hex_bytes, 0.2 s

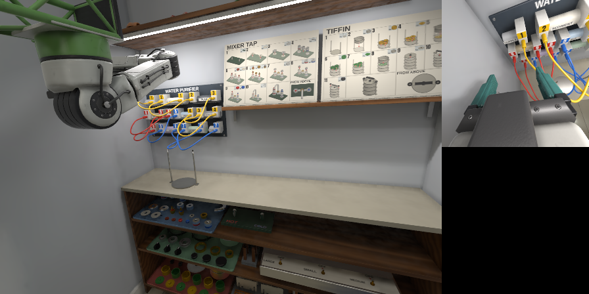R -491 -55 1089, 17 62 76, 94 13 -32, 85. Base. Camera 476, -2 26 97, 100 7 0

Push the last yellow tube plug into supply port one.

done
